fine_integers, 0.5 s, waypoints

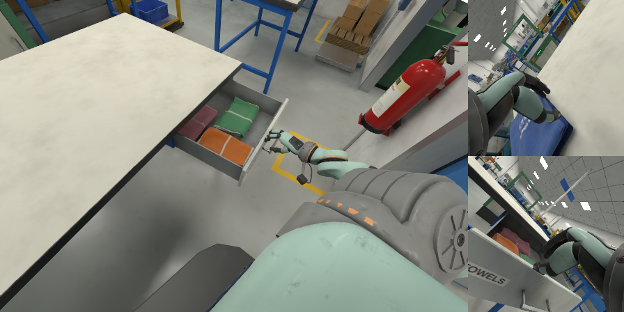R 307 -458 806, 60 3 -80, 80 5 60, 20, tips 13 21 104, 17 55 106, 3 52 106. L 468 359 1001, 17 0 -98, -98 0 -17, 38, tips 13 -14 104, 18 -64 105, 4 -65 105. Base. Head -43 49. Camera 139 -54 1308, 34 -45 -83, -67 -73 12
30690,-45754,80579,17997,19100,6296,2004,1271,2116,10446,1737,5544,10554,325,5216,10563,46767,35930,100107,-21365,21276,-1921,3811,1265,-1370,10409,1757,-6424,10511,366,-6457,10506,0,0,0,-7508,8493

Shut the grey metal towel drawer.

28507,-46485,76958,17195,17158,7775,219,1281,2938,10453,1737,4426,10568,324,4263,10572,46764,35952,100084,-21364,21273,-1933,3848,1246,-1359,10416,1753,-6419,10513,359,-6527,10526,0,2,-3,-7493,8496
